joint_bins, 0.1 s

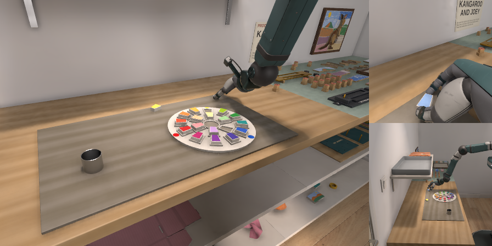R joints 17 91 69 -36 57, 728 -161 22, 60 34 -72, 52 -85 3, 15, tips 15 26 124, 15 67 125, 6 43 73. Torso joints 860. Base. Camera 134 352 318, 74 -46 -48, -51 -86 4

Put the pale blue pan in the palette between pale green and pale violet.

127 124 122 153 98 0 128 129 128 128 128 128 128 128 127 128 128 128 128
